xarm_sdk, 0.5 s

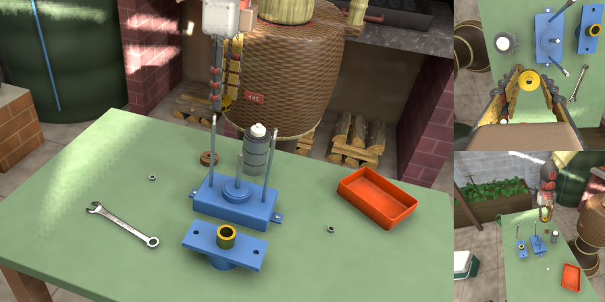R 546 60 208, 0 -1 -100, 99 11 0, 40. Camera 1091 317 547, -72 -31 -62, -44 89 6
arm.set_servo_cartesian([545.8, 59.7, 208.2, -179.8, 0.4, 96.2])
arm.set_gripper_position(258)

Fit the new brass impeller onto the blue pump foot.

arm.set_servo_cartesian([600.7, 135.8, 182.1, -179.7, -0.2, 96.3])
arm.set_gripper_position(220)
